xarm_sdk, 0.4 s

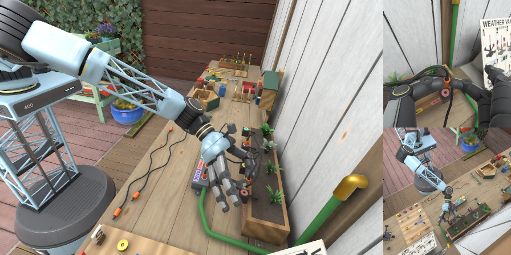R 1086 -114 169, 82 -40 -41, -45 -89 -2, 8, tips 0 -17 158, 30 94 176, 0 14 161, -30 94 177. Camera 1020 -504 586, -23 79 -56, 95 31 5
arm.set_servo_cartesian([1086.2, -114.4, 169.5, -177.9, -65.5, -28.6])
arm.set_gripper_position(44)
arm.move_thumb(0.0, -17.2, 157.7)
arm.move_index(30.3, 94.1, 176.2)
arm.move_middle(0.0, 13.9, 161.4)
arm.move_ring(-30.3, 94.5, 176.5)

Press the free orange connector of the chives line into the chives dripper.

arm.set_servo_cartesian([1086.8, -113.8, 159.6, -176.5, -61.7, -29.9])
arm.set_gripper_position(0)
arm.move_thumb(0.0, 5.8, 141.7)
arm.move_index(30.3, 93.9, 176.4)
arm.move_middle(0.0, -23.1, 131.4)
arm.move_ring(-30.3, 94.4, 176.6)
